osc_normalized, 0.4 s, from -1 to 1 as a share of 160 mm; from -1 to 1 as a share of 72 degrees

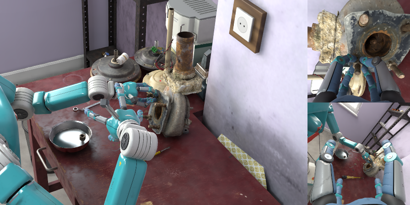R 372 -269 377, 16 94 -29, 96 -23 -19, 126, tips 0 -73 123, 72 0 123, 0 72 123, -72 0 123. L 683 51 118, 92 -23 -31, -35 -84 -42, 16, tips 0 12 123, 16 0 123, 0 -17 123, -15 0 123. Camera -99 -1242 1227, 41 68 -60, 87 -49 5

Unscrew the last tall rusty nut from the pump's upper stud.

[0.000, 0.000, 0.000, 0.000, 0.000, 0.000, -1.00, 0.000, 0.000, 0.000, 0.000, 0.000, 0.000, 0.000, 0.000, 0.000, 0.000, 0.000, 0.000, 0.008, 0.006, 0.010, -0.022, 0.000, 0.006, 0.64, 0.000, 0.056, 0.020, 0.089, 0.013, 0.033, 0.000, -0.100, 0.039, -0.081, 0.013, 0.031]
